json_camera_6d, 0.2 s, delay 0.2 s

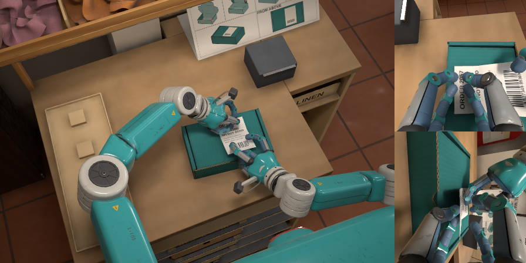R 116 45 1179, -51 -48 71, 50 -84 -21, 28, tips 0 -9 125, 33 0 123, 0 33 123, -8 0 124. L 93 -31 1228, 64 19 74, 69 28 -67, 15, tips 0 13 123, 14 0 123, 0 -15 123, -16 0 124. Base. Camera 1168, -2 -45 -89
{"right": {"position": [0.116, 0.045, 1.179], "rotation": [-0.699, -0.254, -0.668, 0.503, -0.839, -0.207], "gripper": 0.028, "thumb": [0.000, -0.009, 0.125], "index": [0.033, 0.000, 0.123], "middle": [0.000, 0.033, 0.123], "ring": [-0.008, 0.000, 0.124]}, "left": {"position": [0.093, -0.031, 1.228], "rotation": [0.331, -0.942, -0.048, 0.690, 0.276, -0.669], "gripper": 0.015, "thumb": [0.000, 0.013, 0.123], "index": [0.014, 0.000, 0.123], "middle": [0.000, -0.015, 0.123], "ring": [-0.016, 0.000, 0.124]}, "base": [0.000, 0.000, 0.000]}

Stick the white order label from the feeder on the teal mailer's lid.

{"right": {"position": [0.121, 0.062, 1.168], "rotation": [-0.694, -0.251, -0.674, 0.498, -0.844, -0.198], "gripper": 0.025, "thumb": [0.000, -0.006, 0.123], "index": [0.033, 0.000, 0.123], "middle": [0.000, 0.033, 0.123], "ring": [-0.006, 0.000, 0.123]}, "left": {"position": [0.091, -0.024, 1.241], "rotation": [0.337, -0.941, -0.041, 0.692, 0.277, -0.666], "gripper": 0.039, "thumb": [0.000, 0.014, 0.123], "index": [0.014, 0.000, 0.123], "middle": [0.000, -0.040, 0.129], "ring": [-0.035, 0.000, 0.128]}, "base": [0.000, 0.000, 0.000]}
